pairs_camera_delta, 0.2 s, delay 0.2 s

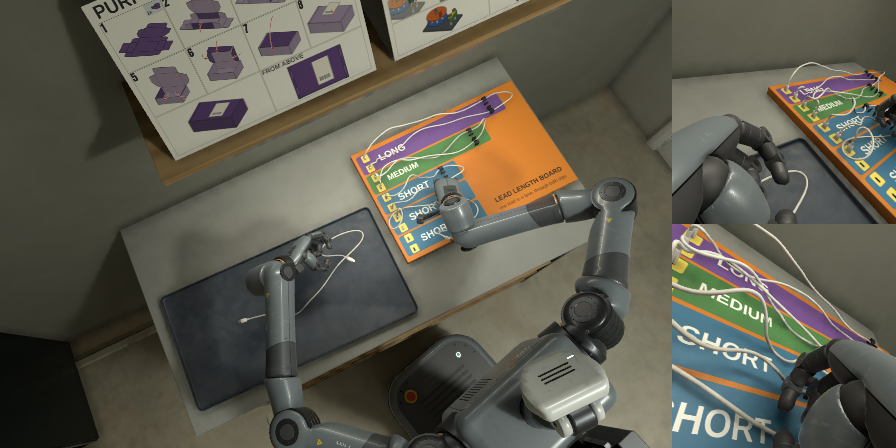R 305 -68 1540, 13 29 95, -2 -95 30, 7, tips 17 30 107, 25 62 109, 6 44 75, -13 40 67. L -15 82 1431, 80 24 55, 5 89 -46, 11, tips 17 -27 107, 26 -65 109, 6 -44 75, -13 -40 67. Base. Camera 1508, -5 -29 -96

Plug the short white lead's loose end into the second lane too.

R: position x=-1 y=+5 z=+17 rotation rx=+0.1 ry=-0.1 rz=+0.0 grip=-1 thumb thumb_x=+0 thumb_y=+0 thumb_z=+0 index index_x=+0 index_y=+0 index_z=+0 middle middle_x=+0 middle_y=+0 middle_z=+0 ring ring_x=+0 ring_y=+0 ring_z=+0 | L: position x=+0 y=+0 z=+0 rotation rx=+0.0 ry=+0.1 rz=-0.2 grip=-1 thumb thumb_x=+0 thumb_y=+1 thumb_z=+0 index index_x=+0 index_y=+0 index_z=+0 middle middle_x=+0 middle_y=+0 middle_z=+0 ring ring_x=+0 ring_y=+0 ring_z=+0 | base forward=+0 left=+0 turn_left=+0.0
